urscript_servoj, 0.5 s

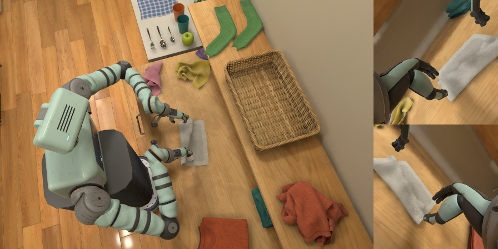R joints 53 39 -60 129 62 -124 125, 425 -78 897, 9 0 -100, 100 0 9, 40, tips 13 13 105, 18 65 105, 4 66 105. L joints 47 45 -49 125 56 -99 89, 459 98 897, 8 -3 -100, -96 25 -9, 40, tips 12 -13 104, 17 -66 105, 3 -66 105. Torso joints 246. Base. Camera 390 -426 2130, 8 37 -93, 96 -28 -4
servoj([0.9272, 0.6864, -1.0430, 2.2539, 1.0890, -2.1726, 2.1732]) # right
rq_move(128) # right
set_thumb([0.013, 0.013, 0.105]) # right
set_index([0.018, 0.065, 0.105]) # right
set_middle([0.004, 0.066, 0.105]) # right
servoj([0.8136, 0.7784, -0.8579, 2.1833, 0.9730, -1.7334, 1.5579]) # left
rq_move(128) # left
set_thumb([0.012, -0.013, 0.104]) # left
set_index([0.017, -0.066, 0.105]) # left
set_middle([0.003, -0.066, 0.105]) # left
set_torso([0.246])
set_base([0.000, 0.000, 0.0000])

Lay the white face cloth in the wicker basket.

servoj([0.8335, 0.6649, -1.2032, 2.2336, 0.6856, -2.1118, 2.2251]) # right
rq_move(162) # right
set_thumb([0.013, 0.019, 0.104]) # right
set_index([0.018, 0.062, 0.105]) # right
set_middle([0.004, 0.064, 0.105]) # right
servoj([0.7290, 0.7555, -0.9112, 2.1217, 0.7447, -1.5718, 1.4970]) # left
set_base([0.000, 0.000, -0.0002])
